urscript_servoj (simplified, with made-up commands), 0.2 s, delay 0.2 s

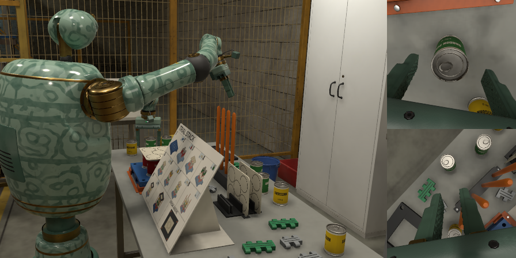R joints 112 16 -90 53 123 -133 -38, 635 -227 356, 21 -37 -91, -87 -48 -1, 22. L joints 87 30 -91 88 113 -101 134, 513 145 99, 0 1 -100, -70 72 0, 82. Torso joints 360. Base. Camera -535 -1136 563, 70 67 -23, 69 -72 1
right: servoj([1.9533, 0.2781, -1.5628, 0.9220, 2.1456, -2.3293, -0.6633])
right: rq_move(204)
left: servoj([1.5101, 0.5200, -1.5943, 1.5296, 1.9753, -1.7666, 2.3369])
left: rq_move(65)
set_torso([0.360])
set_base([0.000, 0.000, 0.0000])

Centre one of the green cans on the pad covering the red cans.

left: servoj([1.4368, 0.5041, -1.5965, 1.4681, 1.8875, -1.7021, 2.2747])
set_base([0.000, 0.000, 0.0001])
